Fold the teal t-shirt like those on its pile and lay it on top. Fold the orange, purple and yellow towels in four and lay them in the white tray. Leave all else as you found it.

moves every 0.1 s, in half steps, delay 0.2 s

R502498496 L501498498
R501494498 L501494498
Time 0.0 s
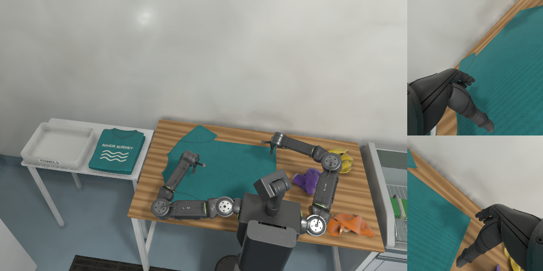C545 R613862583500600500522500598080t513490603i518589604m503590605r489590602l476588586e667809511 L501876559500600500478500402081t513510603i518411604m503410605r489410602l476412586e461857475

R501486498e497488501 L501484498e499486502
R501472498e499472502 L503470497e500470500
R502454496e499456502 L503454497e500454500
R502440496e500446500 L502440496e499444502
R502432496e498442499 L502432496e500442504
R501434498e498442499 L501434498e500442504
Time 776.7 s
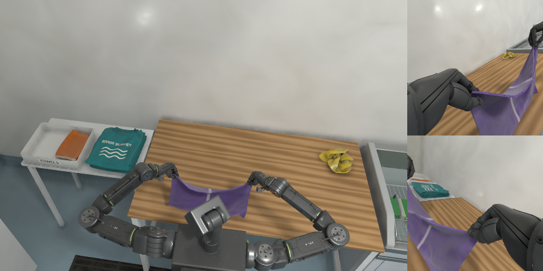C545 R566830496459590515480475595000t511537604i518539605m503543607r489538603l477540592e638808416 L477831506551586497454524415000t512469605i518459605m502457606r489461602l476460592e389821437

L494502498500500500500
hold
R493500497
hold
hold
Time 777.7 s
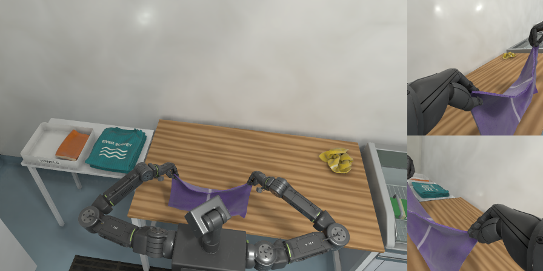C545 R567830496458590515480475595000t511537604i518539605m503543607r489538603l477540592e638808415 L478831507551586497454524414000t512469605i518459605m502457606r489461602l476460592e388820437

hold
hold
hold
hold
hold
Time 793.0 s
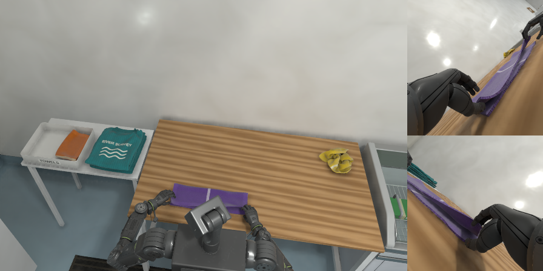C545 R569901497475572565483430570029t513520604i518561605m504562605r489558602l477560591e610872386 L469900518554572544446570452025t513479605i518442605m504442605r490442602l477440592e414873419

R504496476i499499500m500496500 L478500484
R504496476i500499500m500496500 L479500483
R504496476m500496500 L479500483
R503496477 L481500483
R500496485 L485500489
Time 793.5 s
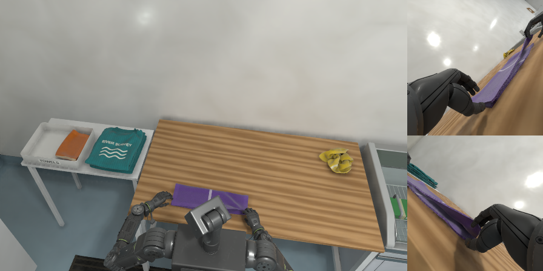C545 R570900492475572565483430570025t513520604i517558605m503559605r489558602l477560591e610870381 L465900514554572544446570452025t513479605i518442605m504442605r490442602l477440592e412871415

hold
Rm501498499
hold
hold
Ri500502500
hold
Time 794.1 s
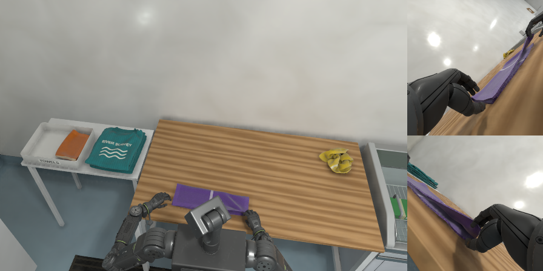C545 R570900489475571565483430570024t513520604i518557605m504558605r489558602l477560591e610870378 L463899512554572544446570452025t513479605i518442605m504442605r490442602l477440592e410870413

L496504498
Ri500503501
hold
L496504498
Rm500498499
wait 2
R503490497496496498500 L508486506495506507500t500505500i500495500m500495500r500495500l500495500
R509478495493494495500i499502500 L521468511491512516500t500511500i500489500m500489500r500489500l500490500
R511468494492492494500 L531454513486516522500t500516500i500484500m500486500r500485500l500487500
R511466494490490494500 L535450515486518524500t500517500i500484500m500484500r500484500l500486499
R510464496490490494500 L533450514486518524500r500488500
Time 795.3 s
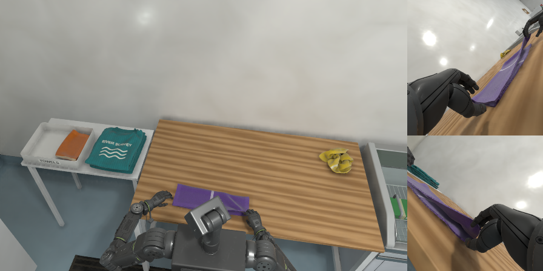C545 R572898489475573563481432571025t513520604i518558606m503558605r489558602l477560591e614867379 L465896513552576540441566452037t513485605i518435606m504435606r490435602l477433592e408868416

R510464496490490494500i500502500 L531452513486518524500
R510468496490490494500 L538466512490520524500l500497499e485440583
R512472498492490494500m500499500 L547484511493522523500m500499500
R511476500492490494500 L556496510495526522500
R510476502493490495500 L563502511496528520500
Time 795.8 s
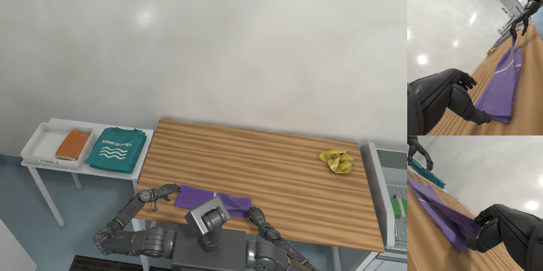C545 R575891487475579556473438574025t513520604i518558605m503558605r489558602l477560591e628852385 L474887516542587526425550456065t513500605i518422606m504422605r490421602l477421590e399854430

R510478502493488495500i500501500 L564502512496528520500
R509478504493488495500 L565504510496528520500
R507478503493488495500 L565502510497528518500
R509478504493490495500 L565504510497528518500
R507480503493490495500 L565504510496528520500
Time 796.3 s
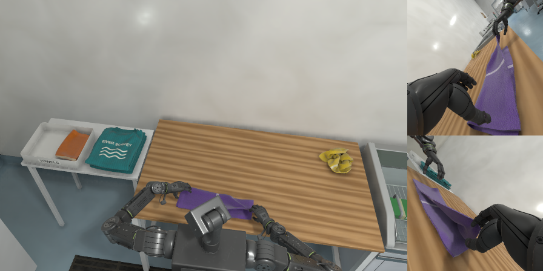C545 R578887487473582550465443575025t513520604i518559605m503558605r489558602l477560591e635840390 L487887518533593516412536470066t513500605i518422605m504422606r490421602l477420590e406853444

R509480504494490493500 L567504511496528520500
R507478505494490493500i499500500 L567502511496526520500
R507478505495488496500 L567502511496526520500
R506476507495488496500i500499500 L566504508496528520500
R508476508495490496500 L566504508497528518500
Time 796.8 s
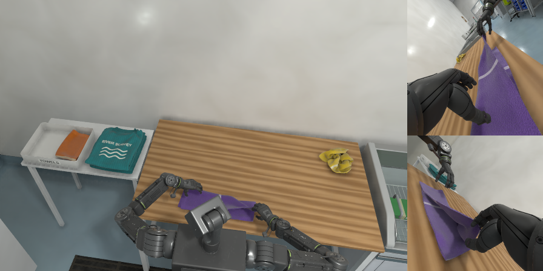C545 R581882487473585545457448574025t512520604i517559605m503558605r489558602l477560591e639829394 L501888520522597507403523488066t513500605i518422605m504422606r490421602l477420590e418854457

R502472510495490496500 L562504508498526516500
R499472508495490496500 L555502508498522516500
R498474506493488495500m501500500 L553502507498522516500e590474550
R500476504492488494500 L558502507498524516500e596468551
R506478502490490494500m501501500 L553504507498522514500e592470549
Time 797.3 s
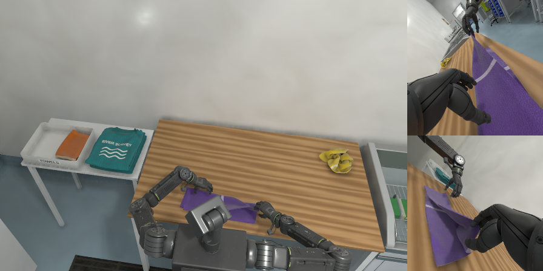C545 R584878486472587540451451572024t512520604i518558605m503557605r489558602l477560591e640819396 L514888522510599502401510505066t513500605i518422605m504422606r490421602l477420590e433851468

Rm500501500 L537500505500514511500
L517500501500508506500
hold
Ri499499500
hold
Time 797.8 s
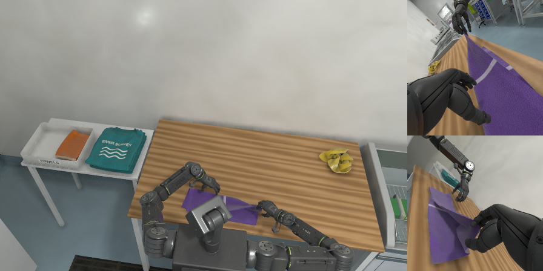C545 R587877486472589535446455571025t512520604i518558605m504557605r489558602l477560591e640815396 L522889523502600500401502516066t513500605i518422605m504422606r490421602l477420590e445846475

hold
R480484500m500501501
hold
Ri500498500
Rm500501500
hold
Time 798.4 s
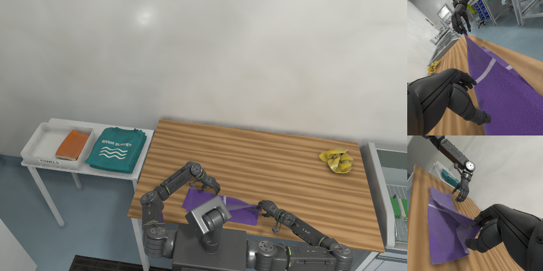C545 R587876486472589535446455571025t512520604i518559606m503558605r489558602l477560591e640815396 L522889523502600500401502517066t513500605i518422605m504422606r490421602l477420590e445846475

R480488502
Ri499498499m500502500
hold
hold
hold
L497502497501498498500r500501500
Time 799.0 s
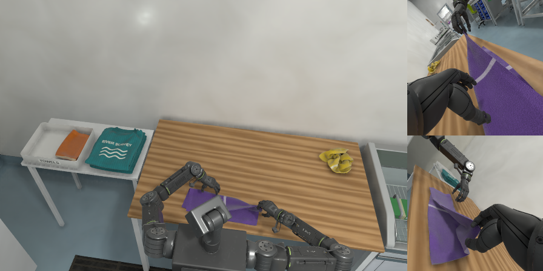C545 R587876486472589535446455571025t512520604i517558605m503558605r489558602l477560591e640815396 L522889523502600500401502517066t513500605i518422605m504422606r490421602l477420590e445846475

L497502492503490493500t500494500i500505500m500506500r500506500l500505502
L494502484504482486500t500489500i500511500m500511500r500512500l500511502
L491500479503476482500t500489500i500511500m500512500r500512500l500511502
Ri500499500 L490500478504474480500t500489500i500511500m500512500r500512500l500511500
Rm501500501 L490500476505474478500t500491500i500505500m500505500r500505500l500503500
L492502477505474478500t500497500i500505500m500505500r500505500l500504500
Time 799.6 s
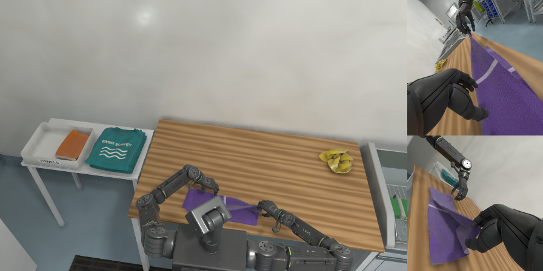C545 R587876486472589535446455571025t512520604i517558605m503558605r489558602l477560591e640815396 L521889521509600502401508507045t513490605i518432606m504432606r490432602l477431592e440849472

Rm501500500 L492500477505472478500t500497500i500504500r500503500l500503500
Ri500499500 L492502477505472478500m500502499
L490500476505472478500t501488498i500507499m500504499
L490502476505474478500t500498500i500502500m500501500
L491502475505474478500i500499500
